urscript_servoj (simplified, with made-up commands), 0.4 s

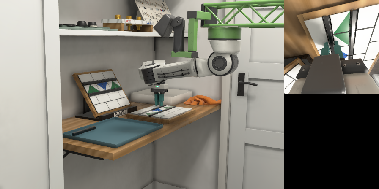R joints -7 78 81 67 -75 -94 27, 843 -285 48, 0 0 -100, -100 -7 0, 20. Torso joints 394. Base. Camera -282 1457 438, 58 -80 -16, -81 -58 1
servoj([-0.1294, 1.3580, 1.4137, 1.1758, -1.3129, -1.6337, 0.4771])
rq_move(201)
set_torso([0.394])
set_base([0.000, 0.000, 0.0000])

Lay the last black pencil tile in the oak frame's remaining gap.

servoj([-0.3267, 1.3831, 1.4220, 1.3417, -1.3523, -1.6736, 0.5077])
rq_move(179)
set_base([0.000, 0.000, 0.0002])
